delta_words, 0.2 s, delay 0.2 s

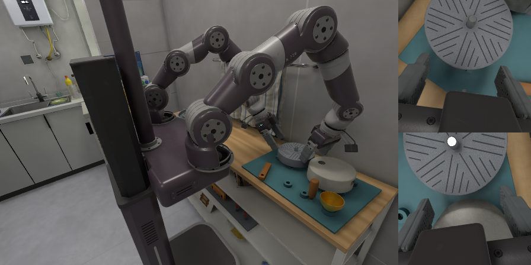R 390 444 603, -12 95 29, 93 1 38, 91. L 296 441 716, 48 82 -32, -55 0 -83, 90. Base. Camera 529, -5 45 89, 99 11 0

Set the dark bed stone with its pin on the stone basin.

R down 1 L left 1 down 2 tipaway 0 B500500500
